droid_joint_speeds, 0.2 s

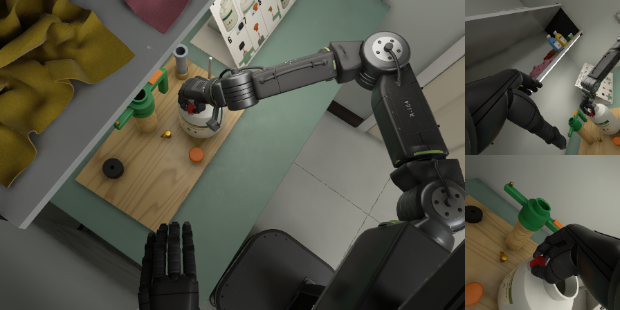R joints 84 49 -93 103 53 -57 63, 588 -169 183, 3 10 -99, 100 6 4, 10, tips 12 27 104, 21 48 105, 5 49 105, -9 36 47, -18 35 43. L joints 136 76 -86 135 109 -46 25, 361 121 537, 37 -44 -82, -53 63 -57, 81, tips 13 10 103, 18 -89 104, 3 -90 105, -11 -90 102, -24 -88 86. Torso joints 775. Base. Camera 347 113 1039, 10 -28 -96, -80 -60 9

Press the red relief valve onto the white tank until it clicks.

[-0.09, -0.04, -0.02, -0.08, -0.08, 0.08, 0.02, 1.00, 0.000, 0.000, 0.000, 0.000, 0.000, 0.000, 0.000, 0.000, 0.000, 0.000, 0.000, 0.000, 0.000, 0.000, 0.000, -0.01, -0.01, -0.01, -0.01, 0.00, 0.01, -0.01, 0.00, 0.000, 0.000, 0.000, 0.000, 0.000, 0.000, 0.000, 0.000, 0.000, 0.000, 0.000, 0.000, 0.000, 0.000, 0.000, 0.000, 0.000, 0.000, 0.00]
